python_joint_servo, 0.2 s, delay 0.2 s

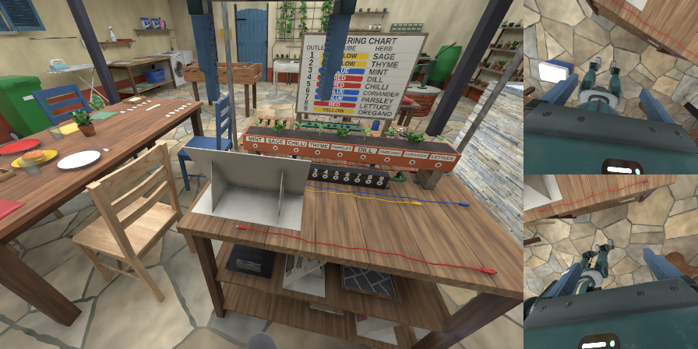R joints 26 134 3 91 141 -111 17, 254 -432 560, 11 9 -99, -19 -98 -11, 110. L joints 151 7 -110 76 -30 98 -117, 352 -9 529, 0 0 -100, 0 -100 0, 110. Torso joints 486. Base. Head 0 35. Camera 117 0 580, 82 0 -58, 0 -100 0
right.servo_j([0.457, 2.336, 0.057, 1.585, 2.455, -1.945, 0.289])
right.gripper.move(0.110)
left.servo_j([2.630, 0.123, -1.916, 1.334, -0.525, 1.710, -2.050])
left.gripper.move(0.110)
torso.move(0.486)
base.move(0.000, 0.000, 0.000)
head.move(-0.002, 0.618)

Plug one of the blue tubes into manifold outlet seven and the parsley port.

right.servo_j([0.692, 2.234, -0.135, 1.676, 2.451, -1.853, 0.482])
